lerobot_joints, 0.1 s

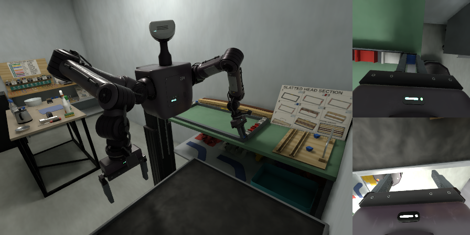R joints -3 123 -7 107 -69 29 111, 387 -477 1042, 0 0 -100, 0 -100 0, 110. L joints 113 -14 144 132 44 -32 -14, 359 327 844, 37 1 -93, -1 -100 -1, 24. Torso joints 734. Base. Camera 809 -625 1441, -69 60 -40, 69 72 -9
{"right_j1.pos": -2.9, "right_j2.pos": 123.5, "right_j3.pos": -7.3, "right_j4.pos": 107.1, "right_j5.pos": -69.2, "right_j6.pos": 28.8, "right_j7.pos": 111.2, "right_grip.pos": 100, "left_j1.pos": 112.5, "left_j2.pos": -14.1, "left_j3.pos": 143.7, "left_j4.pos": 131.7, "left_j5.pos": 43.9, "left_j6.pos": -32.0, "left_j7.pos": -14.0, "left_grip.pos": 22, "t1.pos": 734.0, "forward.pos": 0.0, "left.pos": 0.0, "turn_left.pos": 0.0}

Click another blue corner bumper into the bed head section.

{"right_j1.pos": -2.9, "right_j2.pos": 123.5, "right_j3.pos": -7.3, "right_j4.pos": 107.1, "right_j5.pos": -69.2, "right_j6.pos": 28.8, "right_j7.pos": 111.2, "right_grip.pos": 100, "left_j1.pos": 112.5, "left_j2.pos": -14.1, "left_j3.pos": 143.8, "left_j4.pos": 131.7, "left_j5.pos": 43.9, "left_j6.pos": -32.0, "left_j7.pos": -14.0, "left_grip.pos": 35, "t1.pos": 734.0, "forward.pos": -0.2, "left.pos": -0.1, "turn_left.pos": 0.0}
